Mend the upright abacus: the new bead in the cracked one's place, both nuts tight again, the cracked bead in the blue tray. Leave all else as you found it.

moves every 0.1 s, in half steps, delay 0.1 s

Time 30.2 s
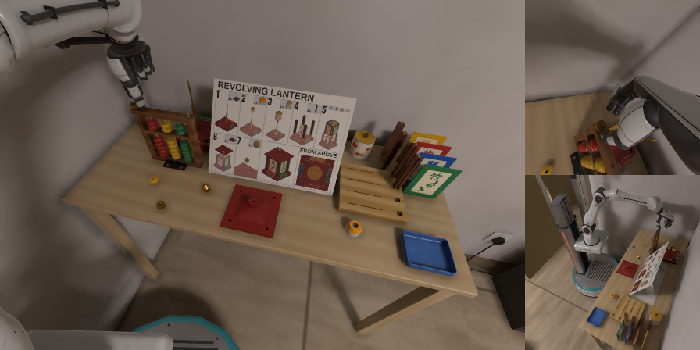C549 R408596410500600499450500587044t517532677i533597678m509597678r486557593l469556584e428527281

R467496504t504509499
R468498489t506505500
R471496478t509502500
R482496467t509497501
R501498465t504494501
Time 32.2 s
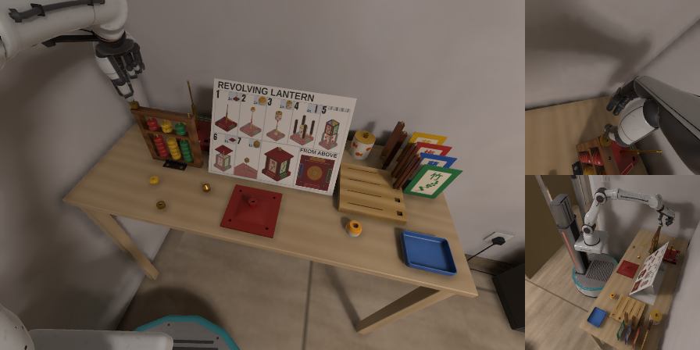C549 R400596408500600500450500586031t522545675i533597678m509597678r486557594l470556585e426524277

R528502478t503490502
R535500490t498493501
R534498505t495494501
R530498518t493496501
R520498528t492500500
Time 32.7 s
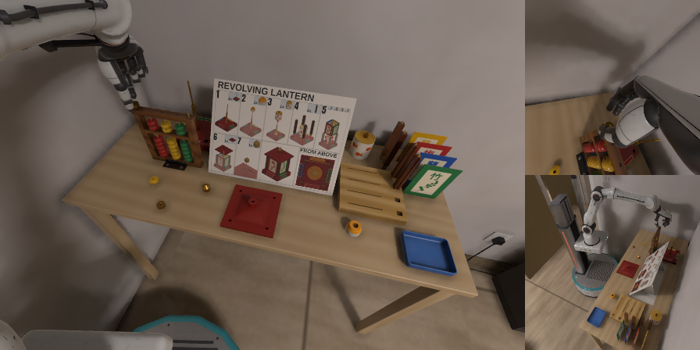C549 R406596405500600500450500587045t528531678i533597678m509597678r486557594l470556585e428524276

R504498533t493505499
R488498530t495508498
R472498520t499510498
R467496506t502510499
R465496493t506508499
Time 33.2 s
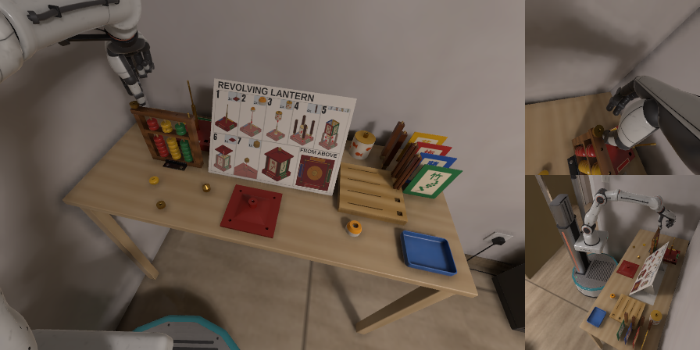C549 R406596411500600499450500587044t514532676i533597678m509597678r486557594l470556585e428527282

R470496477t509504500
R478496465t512500501
R495496463t511494502
R515500467t506492502
R527502475t503490502
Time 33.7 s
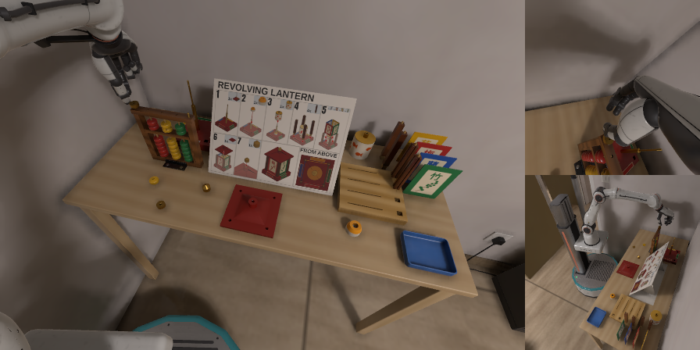C549 R400595406500600500450500587032t525544675i533597678m509597678r486557594l470556585e426523275

R535500490t498491502
R530498499t496494501
Rt494496501
Rt493499500
Rt494502499
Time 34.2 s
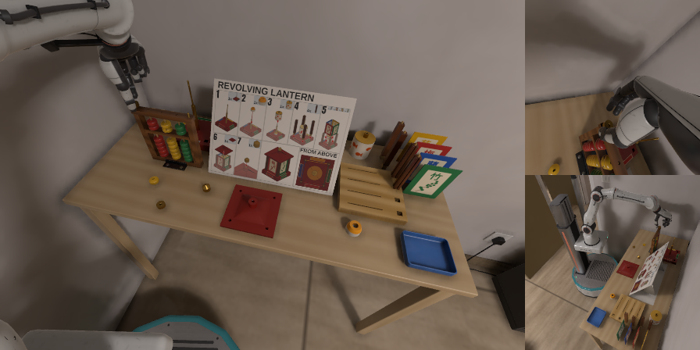C549 R406596404500600500450500587045t524531678i533597678m509597678r486557594l470556585e428523274

Rt496503499
R506498506t498504499
R513496517t499505499
R513496525t499506499
R502496532t499507499
